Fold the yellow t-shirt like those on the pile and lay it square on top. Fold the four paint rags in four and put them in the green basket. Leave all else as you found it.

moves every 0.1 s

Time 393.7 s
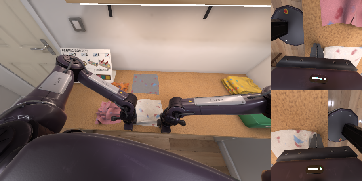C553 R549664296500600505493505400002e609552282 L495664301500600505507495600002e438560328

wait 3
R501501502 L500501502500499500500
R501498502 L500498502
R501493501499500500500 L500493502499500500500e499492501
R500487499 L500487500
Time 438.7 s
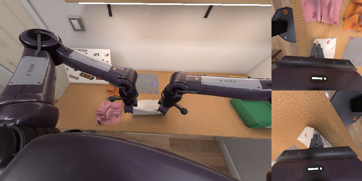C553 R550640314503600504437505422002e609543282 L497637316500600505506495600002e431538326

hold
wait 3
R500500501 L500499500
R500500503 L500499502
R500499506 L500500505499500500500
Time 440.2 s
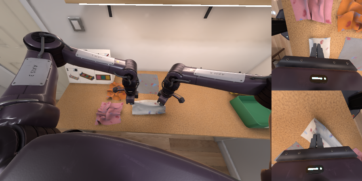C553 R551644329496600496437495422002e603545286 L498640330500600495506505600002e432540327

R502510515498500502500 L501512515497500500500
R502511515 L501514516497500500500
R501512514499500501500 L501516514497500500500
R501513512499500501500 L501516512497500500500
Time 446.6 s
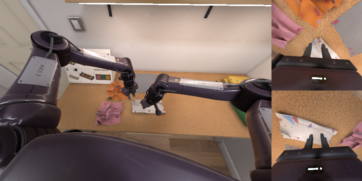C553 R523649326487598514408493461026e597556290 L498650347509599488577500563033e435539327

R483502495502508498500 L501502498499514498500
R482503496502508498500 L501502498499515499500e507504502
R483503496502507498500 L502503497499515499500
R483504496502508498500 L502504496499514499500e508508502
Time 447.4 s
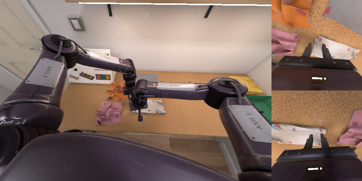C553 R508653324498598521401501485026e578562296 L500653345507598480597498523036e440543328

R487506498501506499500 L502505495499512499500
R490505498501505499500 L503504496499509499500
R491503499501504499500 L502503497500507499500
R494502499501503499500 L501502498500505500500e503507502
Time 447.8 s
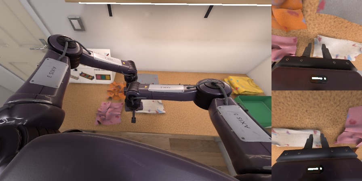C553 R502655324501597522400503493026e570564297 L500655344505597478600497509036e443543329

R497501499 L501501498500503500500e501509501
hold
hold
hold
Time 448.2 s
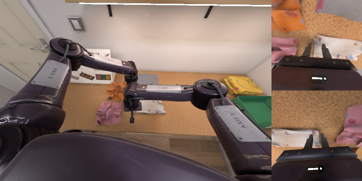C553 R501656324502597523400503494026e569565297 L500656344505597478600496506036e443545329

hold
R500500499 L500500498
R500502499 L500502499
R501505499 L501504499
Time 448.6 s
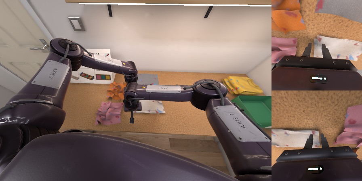C553 R501657324502597523400503494026e569565297 L500657344505597478600496506036e443546329

R501507499 L502506498
R501508499 L502509498
R501509499 L502510499
R501509500 L502509499
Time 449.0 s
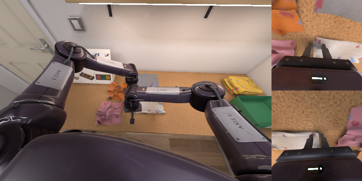C553 R502661324502597523400503494026e568567297 L501661343505597478600497506036e444548329

R501508499 L501507499
R500505499e498500500 L501505500
R500502499 L501503499
hold
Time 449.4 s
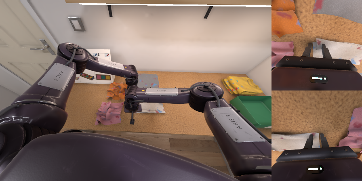C553 R502663325502597523400503494026e568568297 L501663344505597478600496506035e446550330

hold
R501501499 L501502498500500500496
R502501499500500500495 L502502498500500500491
hold
R503501499500500500492 L503502498499500501487
L502502498
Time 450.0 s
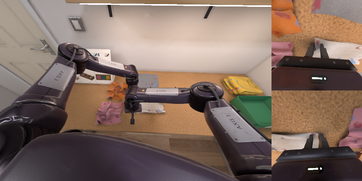C553 R502663325502597523400503494025e568568297 L502663344505597478600496506022e446550330

R504501499500500500488 L502502498500500501495
R502501499 L503502498
R503501499500500500497 L502502498500500500496
L503502498
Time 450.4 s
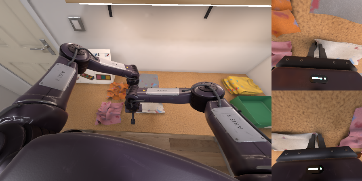C553 R503663325502597523400503494011e569568297 L503663344505597478600496506013e447550330

R504501499500501500497 L502502498500500500496
R504501499 L503502498
R504501499500500500497 L502502498500500501497
R504501499 L503502498
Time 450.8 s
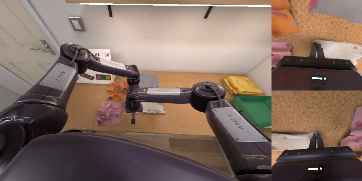C553 R503663325502597523400503495003e570568297 L504663344505597478600496506004e448550330

R503502499 L503502499
R504502499 L504502499
hold
R504502499 L504502499
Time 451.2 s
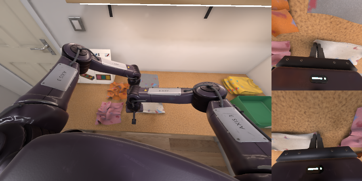C553 R504663325501597523400503494003e571568297 L505663344504597478600497506004e449551330

hold
R504501499
hold
hold
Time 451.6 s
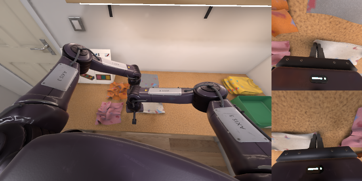C553 R504663325502597523400503494003e571568297 L505663344504597478600497506004e449551330

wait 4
R502499499 L502500498500501499500
R503496499500501500500 L503497498
R503490498500502501500 L503490499500501500495
R503483498500502501500 L502483499501502500500
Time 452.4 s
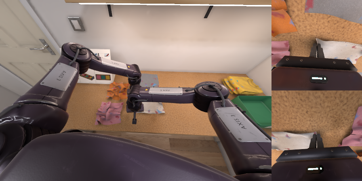C553 R505661324501597523400502496003e572567296 L506661344504597478600497505003e449549329

R504477498501503502500 L503477498501504500500
R505472497501503502500 L504472498501504500500
R509469498501502501500e513483501 L506469498501501500500
R511467499502499501500e515479500 L509467498502499499500
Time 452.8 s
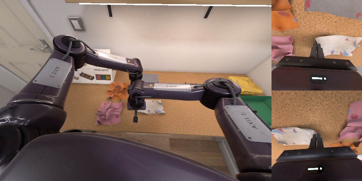C553 R507649324500597524400500500003e577561296 L508650344504598480600496501002e447543329

R513466499502497501500e516472499 L510466499502497498500
R514467498502496500500e516468499 L511466499502495497500
R515467498502495500500e516463497 L512467498502495497500
R516467498502495500500e518467494 L512467498502495497500
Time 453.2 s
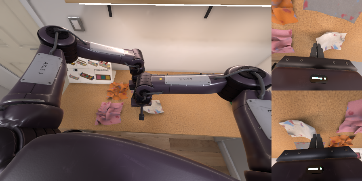C553 R513634324498596528400499494003e584547296 L512635343509598483599492507002e443535328

R516467499502494500500e521475491 L512466498502494498500
R516467499502493500500e522471488 L511466498502493498500
R517465498502492500500e521467485 L512466498503492497500
R516465498501491500500e523473483 L511465497502491497500
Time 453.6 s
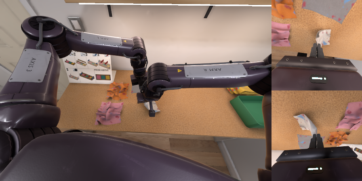C553 R520619323494595530401500483003e593533290 L517620343515598488598488517002e440529326

R515466498501490500500 L510466496502490497500
R515468499501490500500 L508468497502490497500
R514472499501490500500 L505472497502489498500
R512476499501488501500 L502476497502488498500
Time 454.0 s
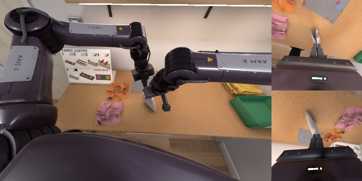C553 R527606323489595531405500468003e603527282 L521606342520598494593483532002e436525325

R509480499501488501500 L500480497502487498500e494493496
R507484500501489500500 L501483496502488499500e496492496
R505488500501491500500 L500488496501491499500
R503491499501493500500 L500491497501493499500
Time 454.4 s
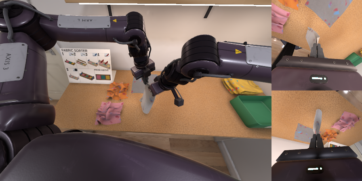C553 R530598324483594530412499452003e610525276 L521598341523597500586480547002e433522323

R502494500501495500500 L500495498501495499500
R501497500500497500500 L499497498500497500500
hold
L500499499
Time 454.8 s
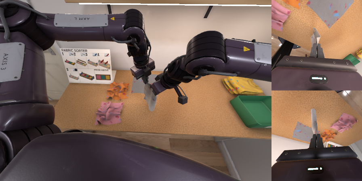C553 R531597324482594529415500448003e611525275 L521597341523597502583479551002e433521322

hold
hold
hold
hold
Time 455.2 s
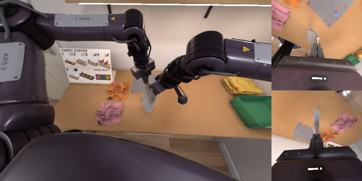C553 R531597324482594529415500448003e611525275 L521597341523597502583480551002e433521322

hold
hold
hold
hold
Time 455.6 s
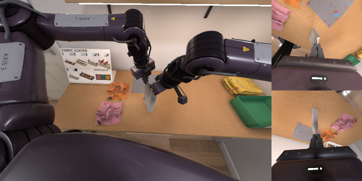C553 R531597324482594529415500448003e611525275 L521597341523597502583480551002e433521322

hold
hold
hold
hold
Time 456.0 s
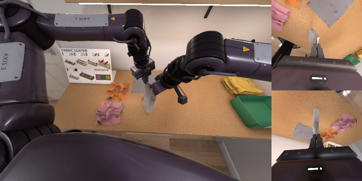C553 R531597324482594529415500448003e611525275 L521597341523597502583480551002e433521322

hold
hold
hold
hold
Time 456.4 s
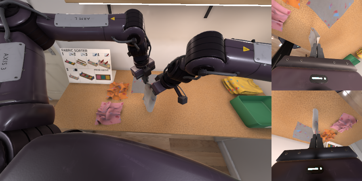C553 R531597324482594529415500448003e611525275 L521597341523597502583480551002e433521322

hold
hold
hold
hold
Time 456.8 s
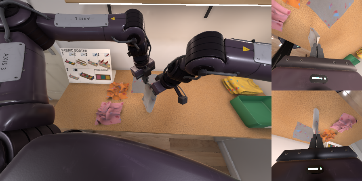C553 R531597324482594529415500448003e611525275 L521597341523597502583480551002e433521322

hold
hold
hold
hold
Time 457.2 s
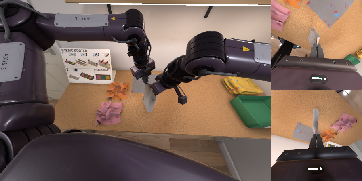C553 R531597324482594529415500448003e611525275 L521597341523597502583480551002e433521322

hold
hold
hold
R500496498e500495499 L500497499e501498501
R500490498e500488499 L500490499e501491501
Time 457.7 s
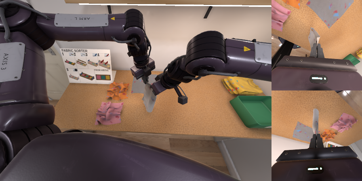C553 R531596324482594529415500448003e611525275 L521597341523597502583480551002e433522322

R500482499e500483500 L500481498e501483501
R500476499e500480500 L500476498e501479500
R500475498e500480500 L500476499e501479500
R500477498e500481500 L500477499e501480500
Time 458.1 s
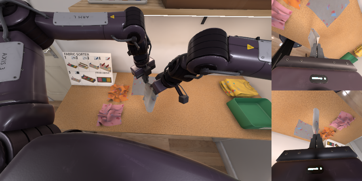C553 R531595324482594529415500448003e611525274 L521595341523597502583479551002e433522322

R499481499e500482501 L500480499e501482501
R499487499e500484502 L500487499e501485502
Le501492502
hold
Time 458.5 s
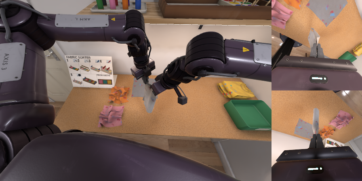C553 R531597324482594529415500448003e611524275 L521597341523597502583480551002e433522323

hold
hold
L499498498
hold
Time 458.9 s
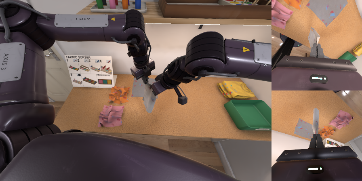C553 R531597324482594529415500448003e611524275 L521597341523597502583480551002e433522322

R500499499 B501498499
B504491494
B508479486
B513468478
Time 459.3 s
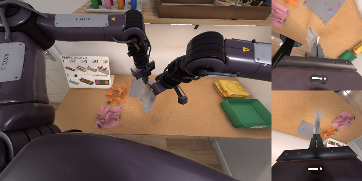C553 R532597324483594529415500448003e612524275 L522597341524597502583479551002e433522322

B517458471
B520450466
B521445463
B522443461
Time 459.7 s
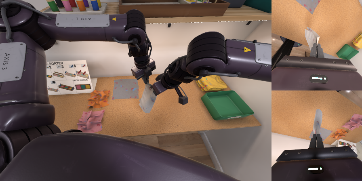C553 R531597324482594529415499448003e606524275 L521597340523597501584480551002e428521320

B522443461
B521444462
B520448464
B518454468
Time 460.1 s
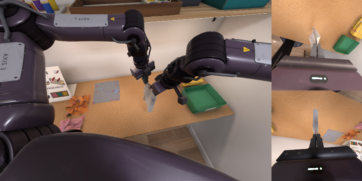C553 R531597323482594529415500448003e606524275 L520597340523597502583480551002e428522321

B515462474
B511472481
B507484488
B503494495
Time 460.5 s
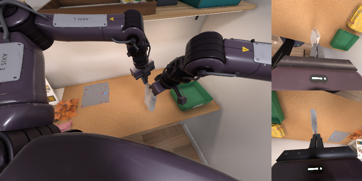C553 R530597323481594529415499448003e607524275 L519597340522597502583480551002e429522322

B505495495
B512487489
B521476481
B528466473
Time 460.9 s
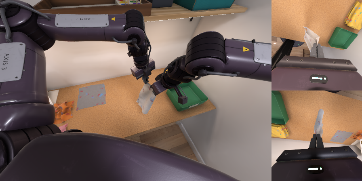C553 R533596324483594529415501448003e612524276 L522597341524597502583479551002e434522322

B533459467
B537454464
B539452462
B539452462
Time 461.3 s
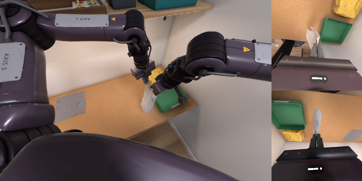C553 R531597324482594529415499448003e606524274 L520597340523597501583480551002e428521319

B537454463
B534457466
B530462469
B525469475
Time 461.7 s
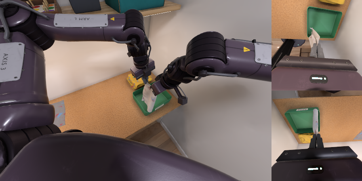C553 R531597323481594529415499448003e607524274 L520597340523597501583480551002e428521320

B519478482
B511488490
hold
hold
